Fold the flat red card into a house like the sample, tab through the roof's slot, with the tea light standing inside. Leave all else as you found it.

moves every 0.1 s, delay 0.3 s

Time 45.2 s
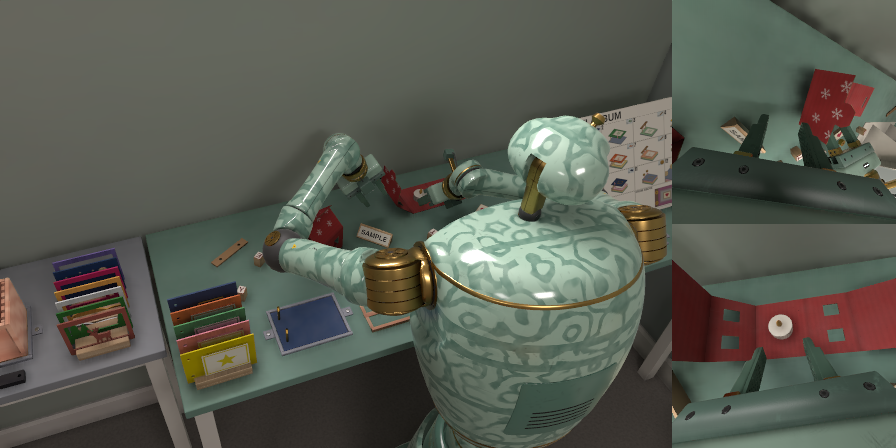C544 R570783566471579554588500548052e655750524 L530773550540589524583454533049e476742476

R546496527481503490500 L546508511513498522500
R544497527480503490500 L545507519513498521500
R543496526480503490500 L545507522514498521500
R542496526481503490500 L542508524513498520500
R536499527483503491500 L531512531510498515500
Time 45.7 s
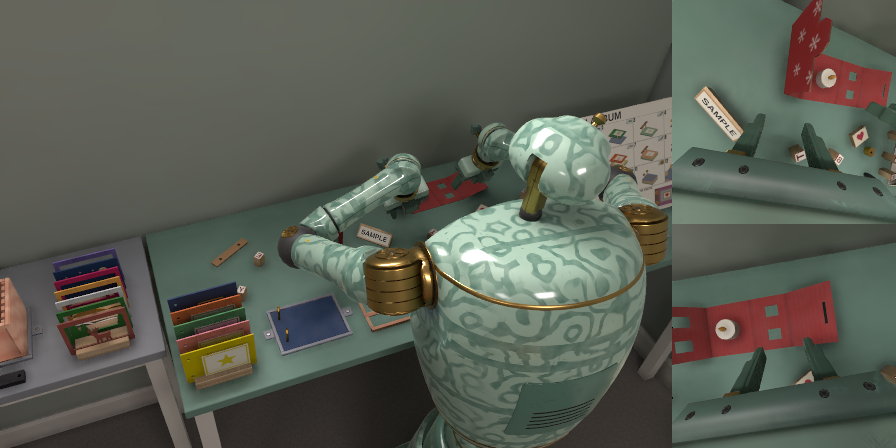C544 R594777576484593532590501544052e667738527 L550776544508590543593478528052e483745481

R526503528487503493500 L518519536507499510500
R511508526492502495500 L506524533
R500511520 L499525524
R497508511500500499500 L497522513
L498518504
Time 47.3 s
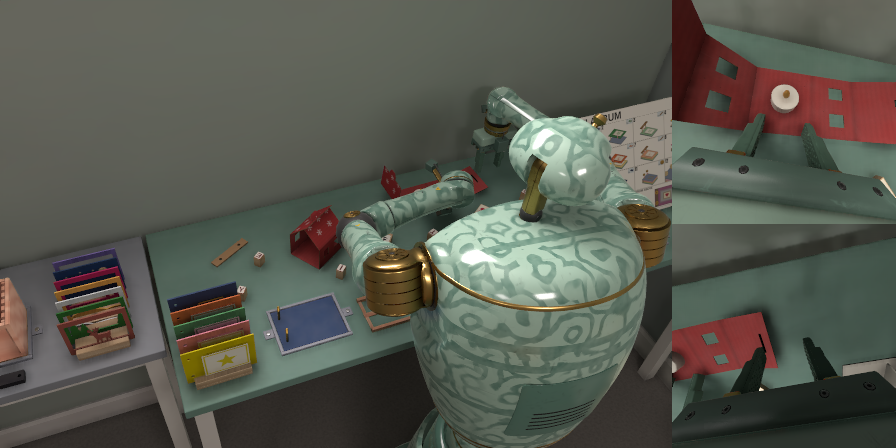C544 R612780595500600500592500539052e651727534 L566790566481578560596501529052e515746495

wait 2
Re498505499
Re495512498
Re493515497
R499500501e490515496
Re489515495
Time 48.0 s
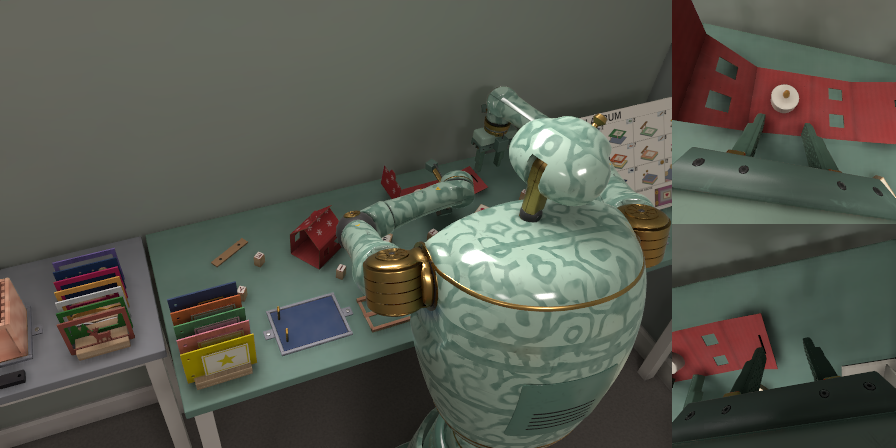C544 R612780595500600500592500539052e650729533 L566790566481578560596501529052e515747495

Re488514495
R500500501e487513495
Re486512495 Le499498500
Re484511494
R500500501e483509494
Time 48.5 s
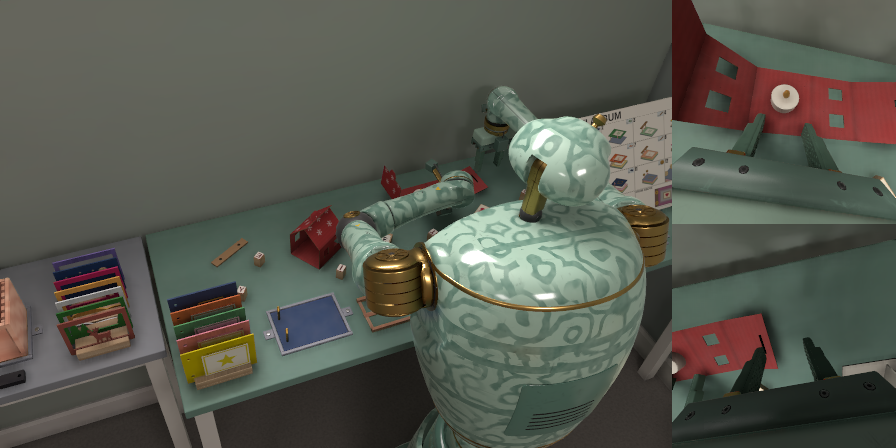C544 R612780595499600500592501539052e645736531 L566790566481578560596501529052e515747495

Re485507495
hold
hold
hold
R501504500500501500460
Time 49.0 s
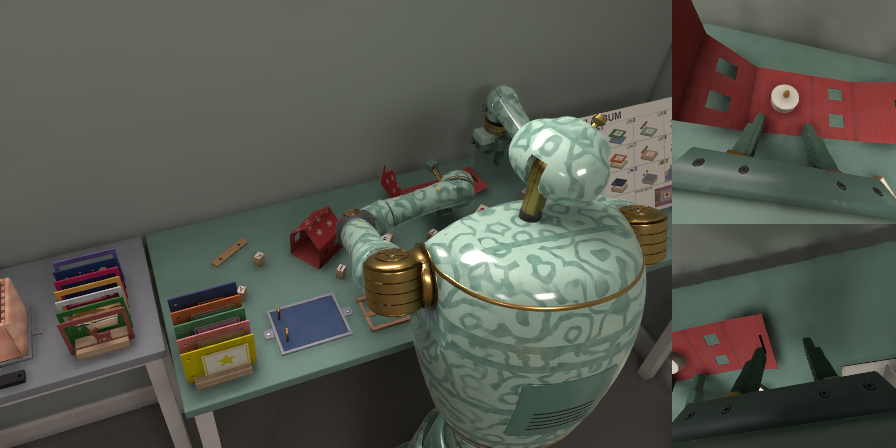C544 R612780595499600500592501539052e636741529 L566790566481578560596501529052e514746496

R501509500500501500460
R500514500501500500461
R500516500
R499517500
R497517499
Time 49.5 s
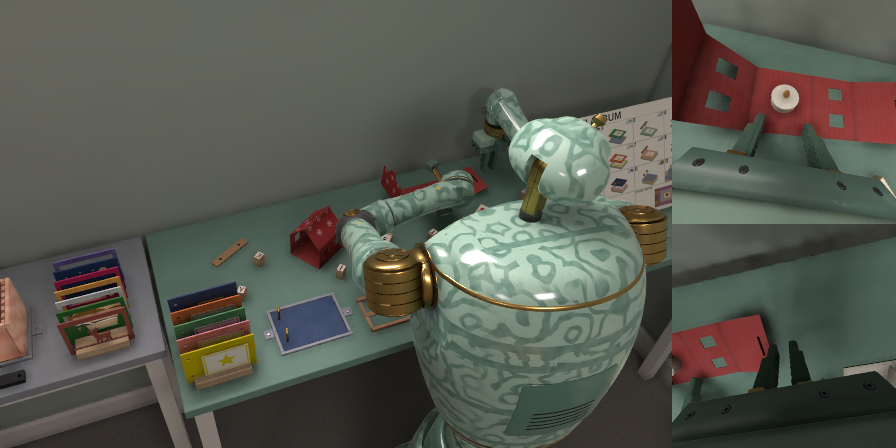C544 R612783595500600500592500538004e637743528 L566790566481578560596501529052e514746496

R496512499
R496506499
R496502499
R496500499
R496497499
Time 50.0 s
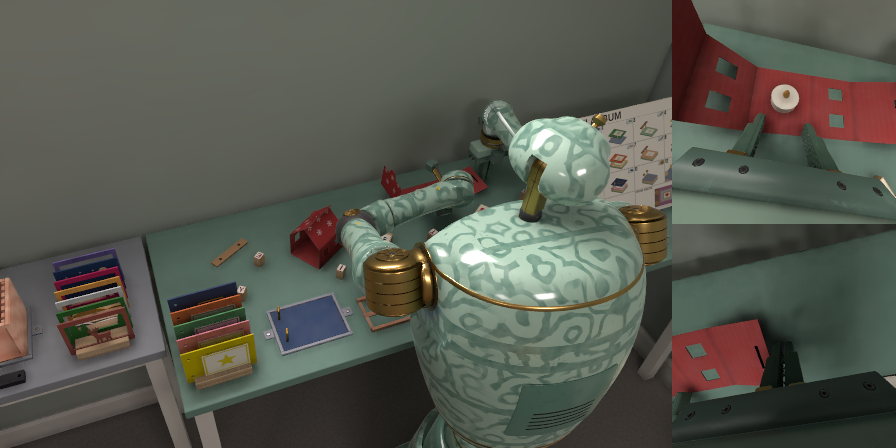C544 R611790594500600501592500538004e637745527 L566790566481578560596501529052e514746496

R497493499
R494487498
R491482497
R488480496
R486481495
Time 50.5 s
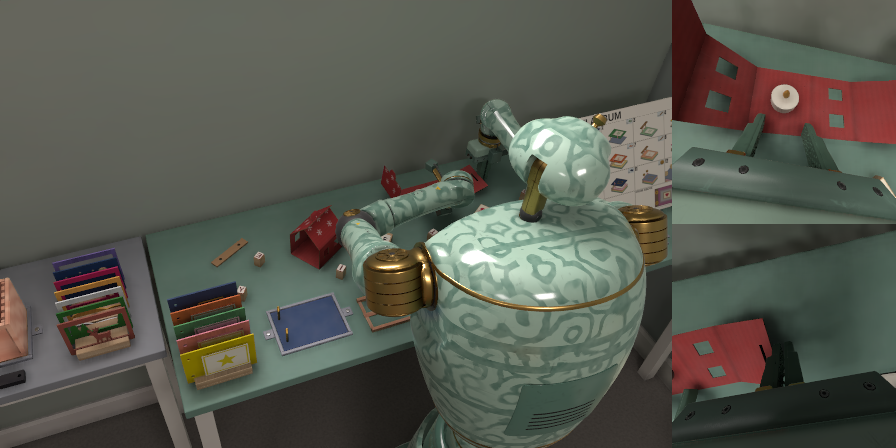C544 R609788593500600501592500538004e636745527 L566790566481578560596501529052e514746496

R484483494
R483487494
R484494494
R484501494
R483505493498500502500
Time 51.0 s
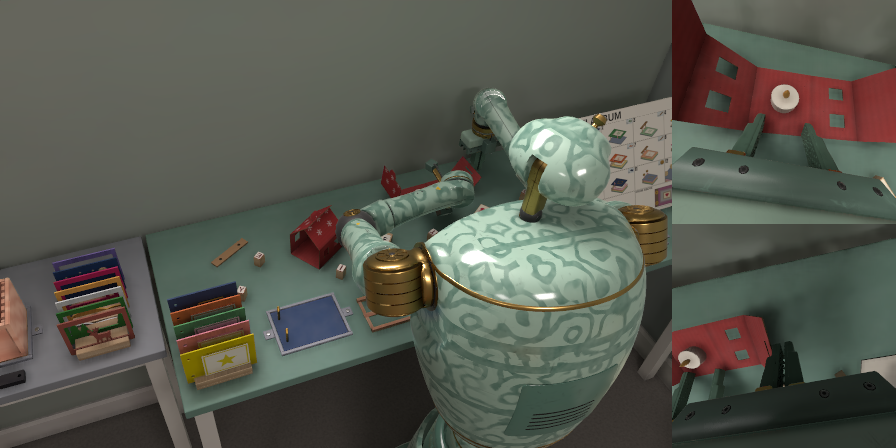C544 R602778590500600501592500538004e631744527 L566790566481578560596501529052e515746496

R484506494497500506500
R491508497494500514500
R498511499491500520500
R501514501494500515500
R500515500497500507500
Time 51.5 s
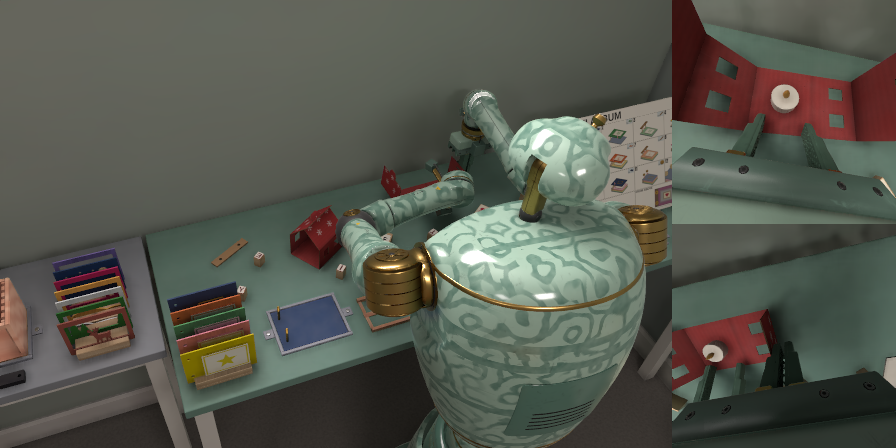C544 R593779587493600497592507539004e627744525 L566790566481578560596501529052e515746496

R495501499498500504500
R490485496498500504500
R483478493498500505500
R477479491498500506500
R473484489497500508500
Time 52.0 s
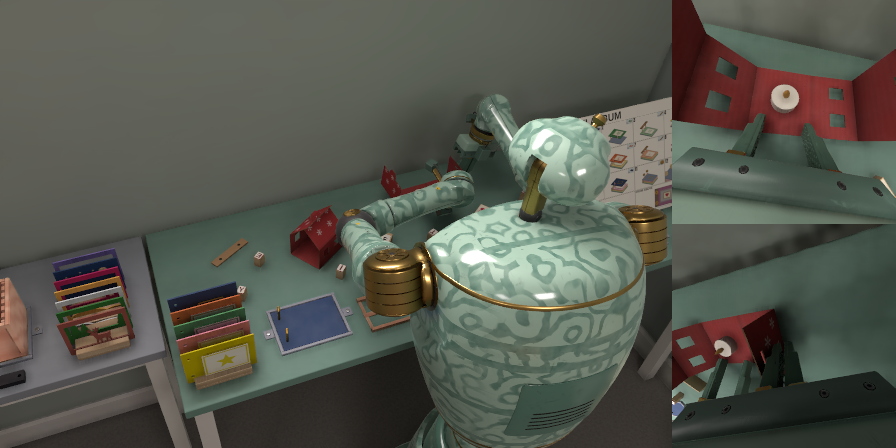C544 R592782586473596489588529537004e630745526 L566790566481578560596501529052e514746496

R470488488496500510500
R469494488495500510500
R470499488496500508500
R473503489497500507500
R479505492498500505500
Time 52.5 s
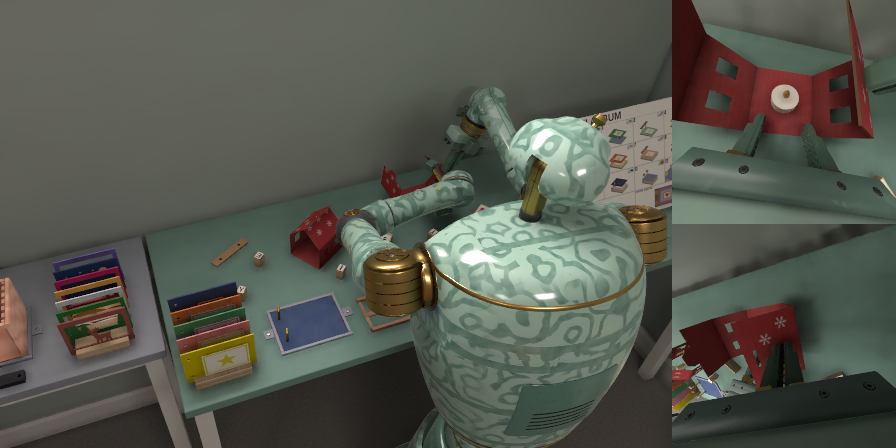C544 R578773580459590484583544535004e625745525 L566790566481578560596501529052e515746496

R489504496
R501500501
R518494508
R534489514500500499500
R543491519501500498500
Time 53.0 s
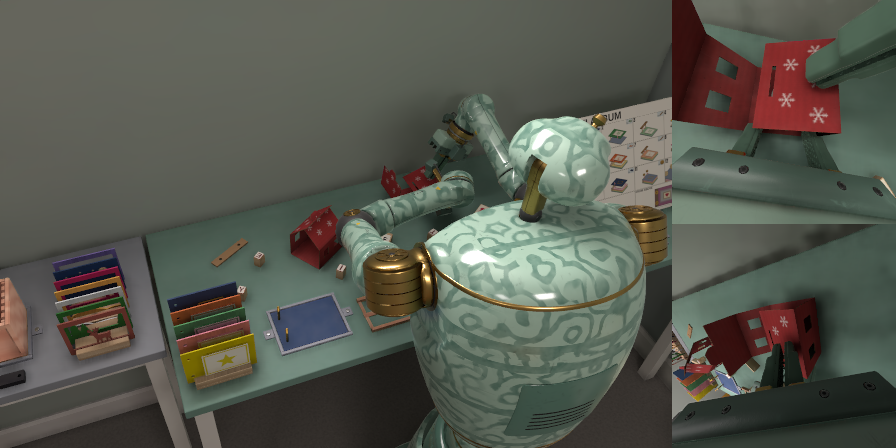C544 R568773576452585480579552533004e621746523 L566790566481578560596501529052e515746496

R547498521501500497500
R548505521
R544509518
R527507511
hold
